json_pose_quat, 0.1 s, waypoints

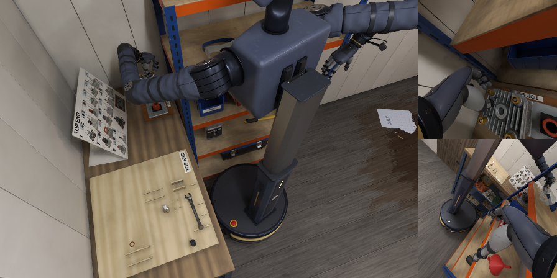R 18 -466 242, 0 0 -100, 13 99 0, 96, tips 15 -12 123, 21 106 124, 4 106 125, -13 107 122, -28 104 102. L 636 209 188, -1 -1 -100, -42 91 0, 29, tips 15 -25 125, 24 -68 125, 6 -68 125, -10 -41 63, -21 -39 58. Base. Camera -420 559 1135, 47 -30 -83, -58 -81 -4
{"right": {"position": [0.018, -0.466, 0.242], "rotation": [0.001, -0.066, -0.998, -0.002], "gripper": 0.096, "thumb": [0.015, -0.012, 0.123], "index": [0.021, 0.106, 0.124], "middle": [0.004, 0.106, 0.125], "ring": [-0.013, 0.107, 0.122], "little": [-0.028, 0.104, 0.102]}, "left": {"position": [0.636, 0.209, 0.188], "rotation": [0.003, 0.215, -0.977, 0.002], "gripper": 0.029, "thumb": [0.015, -0.025, 0.125], "index": [0.024, -0.068, 0.125], "middle": [0.006, -0.068, 0.125], "ring": [-0.010, -0.041, 0.063], "little": [-0.021, -0.039, 0.058]}, "base": [0.000, 0.000, 0.000]}

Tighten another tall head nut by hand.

{"right": {"position": [0.018, -0.467, 0.242], "rotation": [0.001, -0.064, -0.998, -0.002]}, "left": {"rotation": [0.003, 0.222, -0.975, 0.001], "gripper": 0.028, "thumb": [0.015, -0.024, 0.125], "index": [0.024, -0.069, 0.125], "middle": [0.006, -0.068, 0.124], "ring": [-0.010, -0.041, 0.066], "little": [-0.021, -0.039, 0.059]}}
